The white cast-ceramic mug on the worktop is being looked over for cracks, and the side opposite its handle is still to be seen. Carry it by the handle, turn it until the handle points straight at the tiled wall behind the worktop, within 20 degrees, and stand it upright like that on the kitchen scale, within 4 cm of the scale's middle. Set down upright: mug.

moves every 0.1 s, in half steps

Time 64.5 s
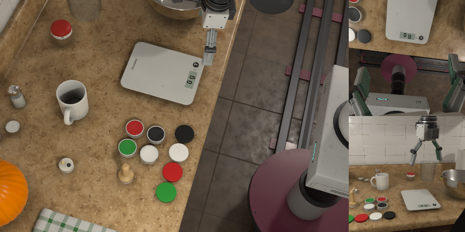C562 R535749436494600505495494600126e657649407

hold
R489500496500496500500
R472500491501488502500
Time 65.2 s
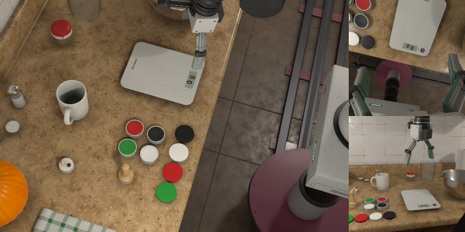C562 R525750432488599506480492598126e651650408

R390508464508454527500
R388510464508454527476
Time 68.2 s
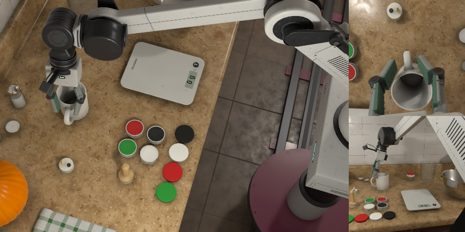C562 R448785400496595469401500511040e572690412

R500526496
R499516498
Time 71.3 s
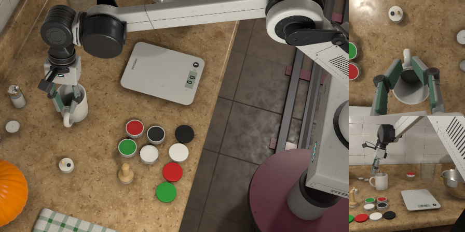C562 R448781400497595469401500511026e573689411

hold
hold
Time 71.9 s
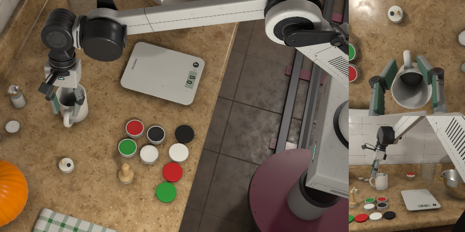C562 R448784399497595469401500511038e573690411

R499542492
R500530496
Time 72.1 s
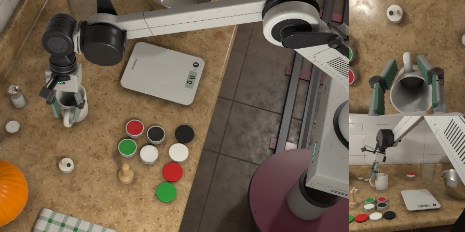C562 R448788398496595469401500511038e572691411

hold
R500506500
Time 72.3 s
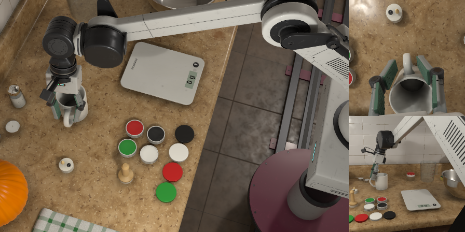C562 R448789398497595469401500511038e571692411

hold
hold
R500500500500500500462
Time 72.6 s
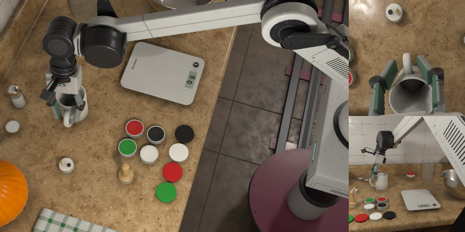C562 R448789398497595469401500511038e571692411

hold
hold
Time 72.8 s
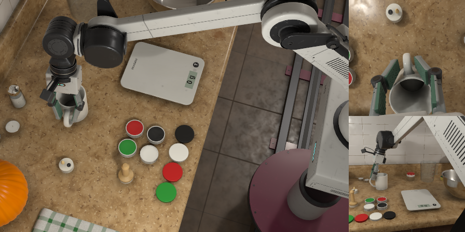C562 R448789398497595469401500511023e571692411

hold
hold
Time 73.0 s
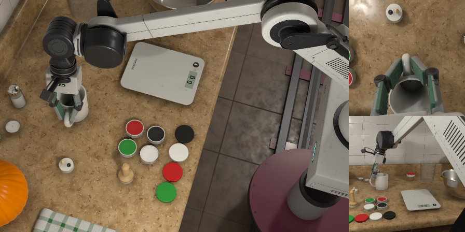C562 R448789398497595469401500511015e571692411

hold
hold
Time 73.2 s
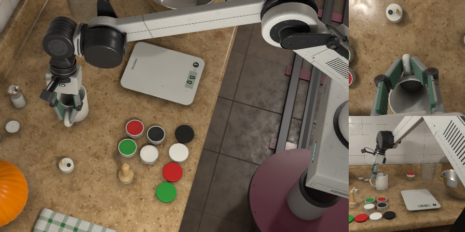C562 R448789398497595469401500511014e571692411

hold
R500496500
R500490500
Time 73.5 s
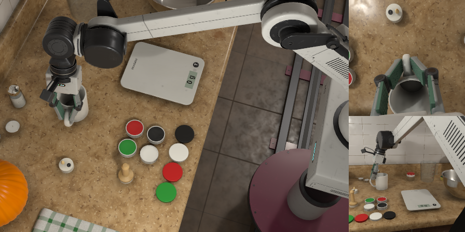C562 R448789398497595469401500511014e571692411

R500482500
R501474502
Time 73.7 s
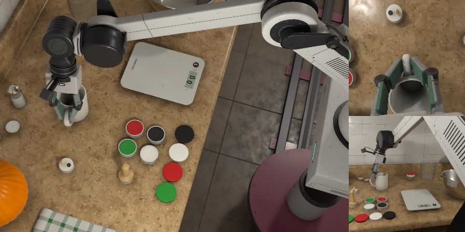C562 R448788398497595469401500511014e571691411

R501478502
R501484502
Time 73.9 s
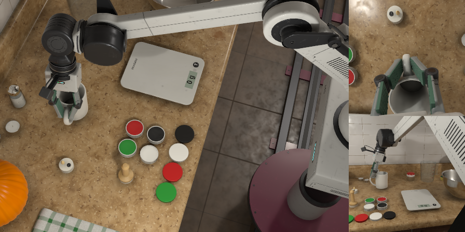C562 R448786398497595469401500511014e572691411

R500492500502500499500
hold
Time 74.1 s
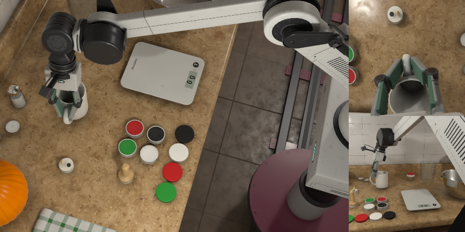C562 R448785398497595469401500511014e572691411

hold
hold
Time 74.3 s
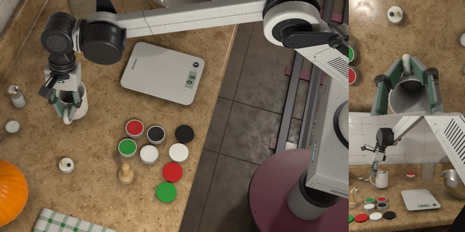C562 R448785398497595469401500511014e572691411

R510486507503504501500
R519474513503510501500
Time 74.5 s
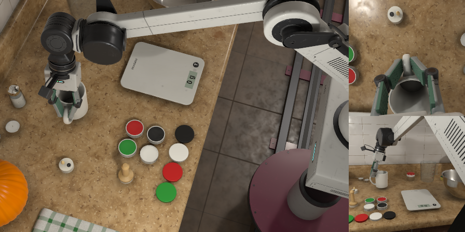C562 R448785398497595469401500511014e572690411

R530462524501524502500
R535460530500536500500
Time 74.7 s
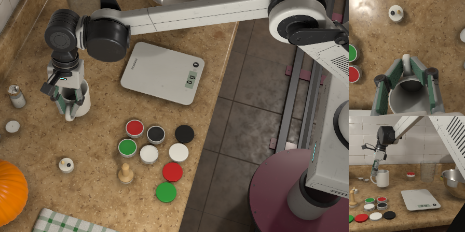C562 R450782399495595470401500516014e575687411

R540466537500546500500
R542474540502550499500
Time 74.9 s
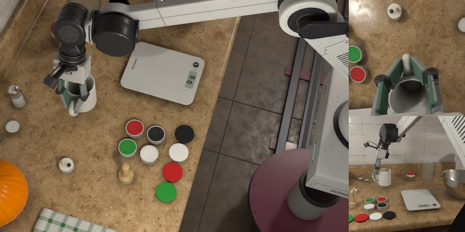C562 R453779402491595470404500527014e580683412

R546482545502552499500
R548488549502552499500
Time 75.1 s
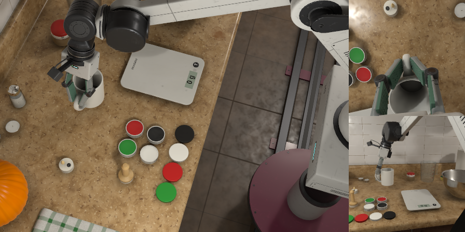C562 R457778405487595472409500541014e584678413

R549492551500552500500
R551494550500552500500
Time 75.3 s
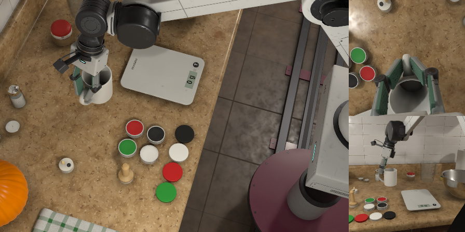C562 R460777409483595474416500554014e589674414

R551496552500552500500
R552498553502552499500
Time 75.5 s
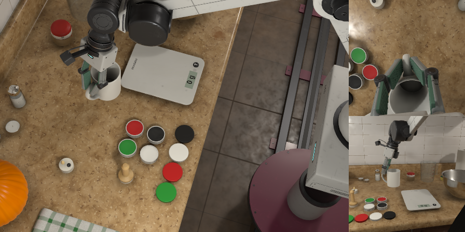C562 R464777414479595476424500565014e593671414

R553498555502552499500
R556498556502552499500
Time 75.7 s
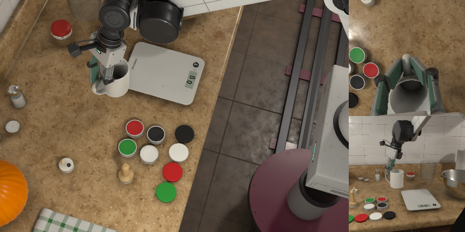C562 R468777418476595480434500576014e598668415

R556498558502552499500
R559498559501552497500
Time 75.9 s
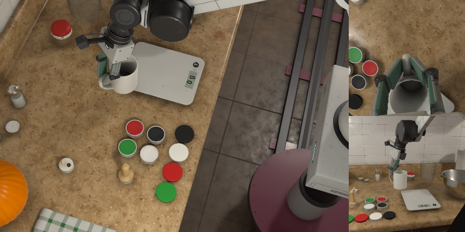C562 R473777423473595484446499584014e602665415

R559498559501552497500
R562498560501552497500
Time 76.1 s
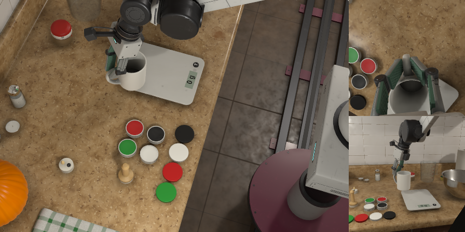C562 R477777427472595487459500591014e606663416

R564498561500552500500
R565500558500552500500
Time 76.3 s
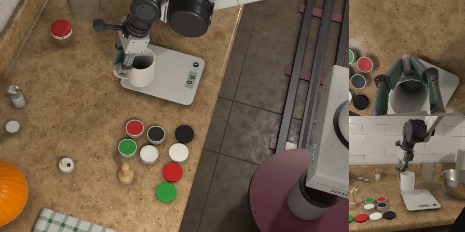C562 R482777432470595492472500596014e610661416

R566502560502552499500
R568506559502552499500
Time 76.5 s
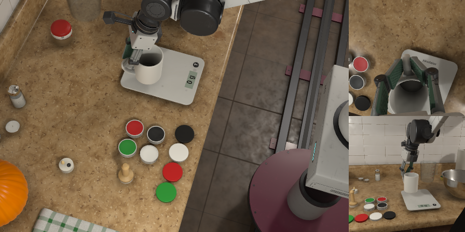C562 R487777437469595496486500599014e614659416

R564514555502544499500
R558522546500534500500
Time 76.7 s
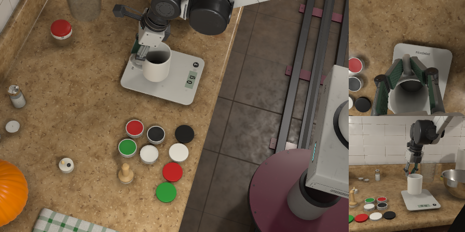C562 R493778442468595500500500600014e618658416

R543528533499520498500
R528532518
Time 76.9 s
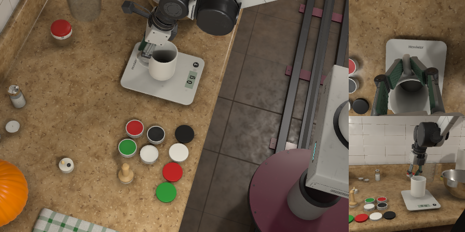C562 R497780445468595503508500600014e619657417

R514526507501504497500
R505520502
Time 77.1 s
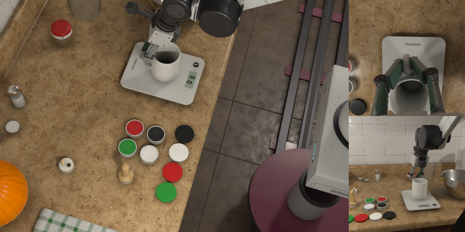C562 R498783446469595503509500600014e618657417

R503510501
hold
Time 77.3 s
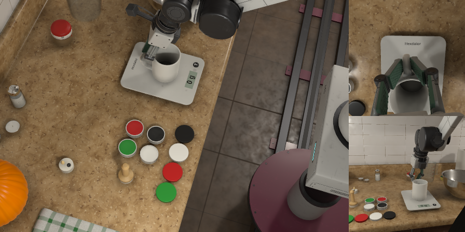C562 R498784446469595504509499600014e618658417

R500500500499500498500
R500500500
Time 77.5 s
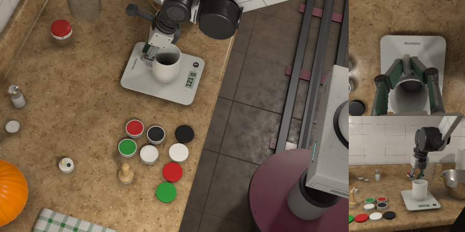C562 R498784446469595503509499600014e618658417

hold
hold
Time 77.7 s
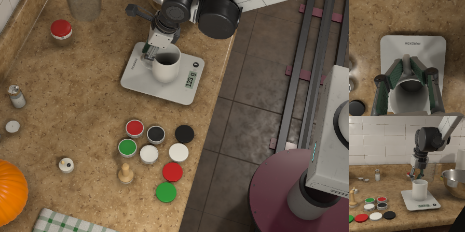C562 R498784446470595503509500600014e617658417

R500500500498500501519
hold
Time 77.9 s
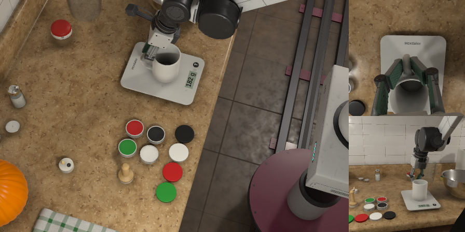C562 R498784446469595503509500600017e617658417

hold
hold
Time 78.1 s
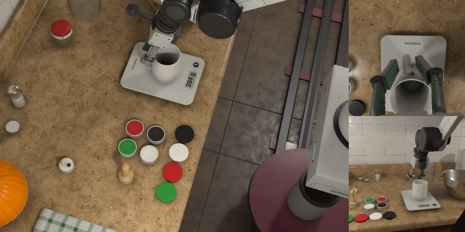C562 R498784446469595503509500600034e617658417

hold
hold
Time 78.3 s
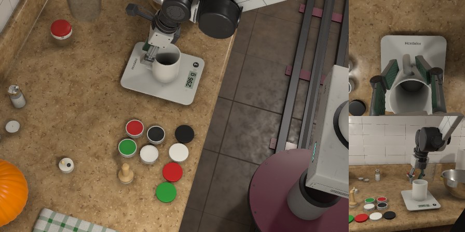C562 R498784446469595503509500600034e617658418

R500494500500500500527
R500482500
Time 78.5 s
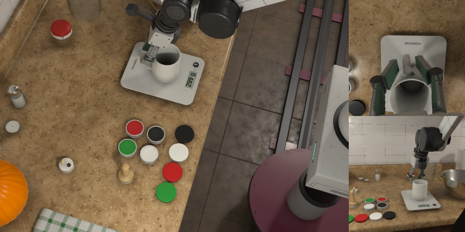C562 R498784446469595503509500600035e618658417

R504456498502498499540
R510428498504496500540
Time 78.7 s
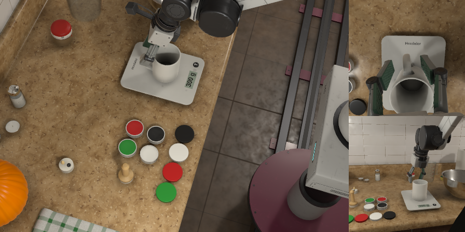C562 R498782446469595503509500600057e619657417

R522404495506496499540
R535392491506496499540
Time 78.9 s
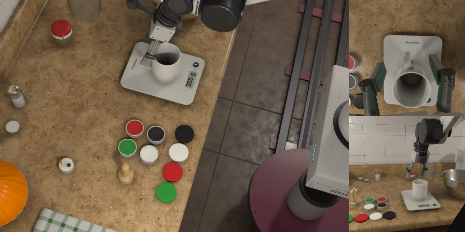C562 R500775446469595504508499600086e624655416

R552396488508496499540
R567406483508494499500
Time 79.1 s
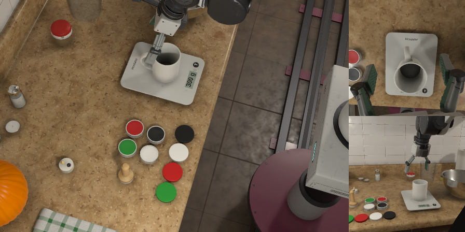C562 R503766445470595505507497600114e631653413

R569428483
R561450484504496500500
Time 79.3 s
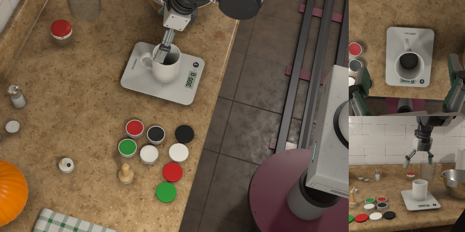C562 R509759444470595507505495600125e640651411

R543472489
hold
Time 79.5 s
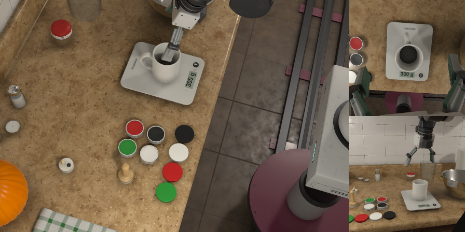C562 R513756443470595507504494600125e645650410

R512496497
hold
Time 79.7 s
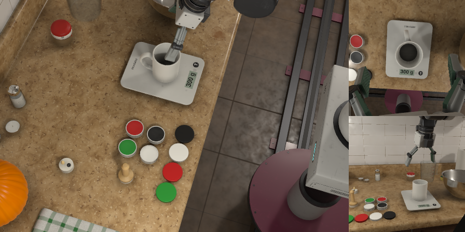C562 R514756442470595507504494600125e647650409

hold
hold
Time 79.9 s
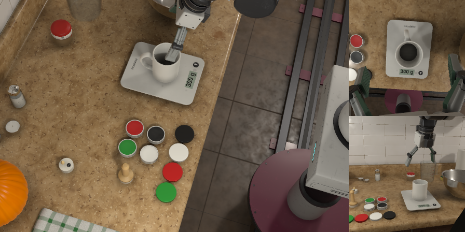C562 R514756442470595507504494600126e647650409

hold
hold
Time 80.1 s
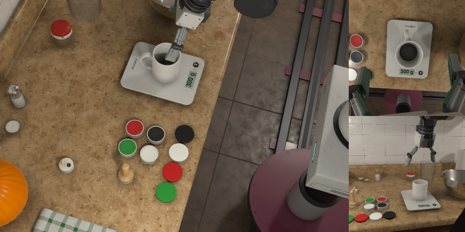C562 R514756442470595507504494600125e647650409

hold
hold
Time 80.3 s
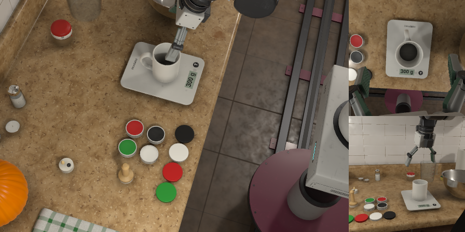C562 R514756442470595507504494600125e647650409

hold
hold
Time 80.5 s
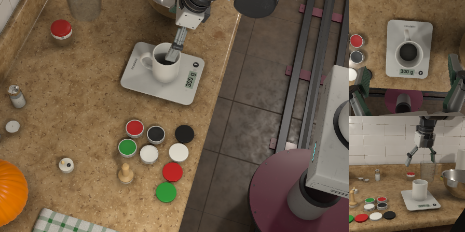C562 R514756442470595507504494600125e647650409

done
